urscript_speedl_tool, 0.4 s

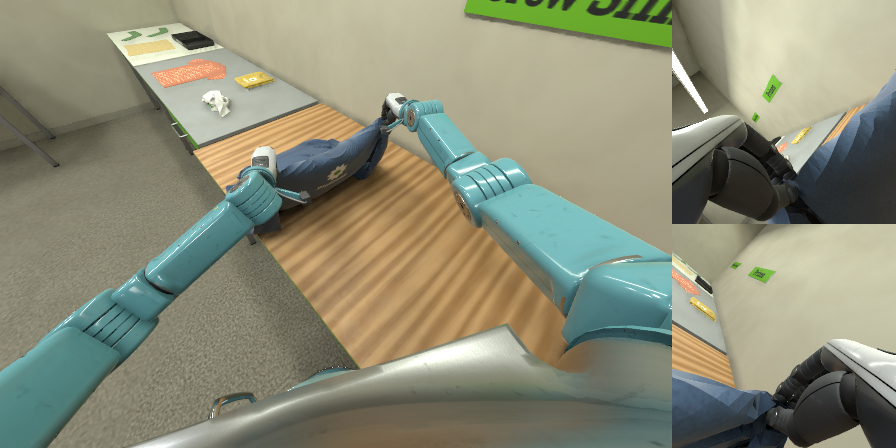R 167 377 734, -10 84 53, -15 -54 83, 0, tips 16 43 122, 20 57 125, 3 56 124. L -163 377 457, -12 84 53, 18 54 -82, 0, tips 12 -44 122, 21 -55 125, 4 -57 126. Base. Head -15 52. Camera 640, 0 79 62, 100 0 0

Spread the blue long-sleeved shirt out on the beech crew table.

speedl(in_tool([0.001, -0.004, 0.007, 0.00, 0.00, 0.00]), a=5) # right
rq_move(254) # right
set_thumb([0.000, 0.000, 0.000]) # right
set_index([0.000, 0.000, 0.000]) # right
set_middle([0.000, 0.000, 0.000]) # right
speedl(in_tool([0.000, 0.004, 0.007, 0.00, 0.00, 0.00]), a=5) # left
rq_move(255) # left
set_thumb([0.000, 0.000, 0.000]) # left
set_index([0.000, 0.000, 0.000]) # left
set_middle([0.000, 0.000, 0.000]) # left
set_base([0.000, 0.000, 0.000])
set_head([0.00, 0.00])
